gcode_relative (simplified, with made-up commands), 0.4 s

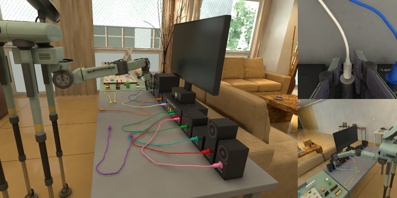R 845 375 55, 20 0 -98, 0 100 0, 22. Base. Camera 472 -1157 487, 23 92 -32, 97 -23 4

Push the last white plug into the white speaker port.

G91 G1 X-1.3 Y0.1 Z0.0 A0.0 B0.0 C0.0 S0.0
M100 (base) -0.4 -0.1 0.0
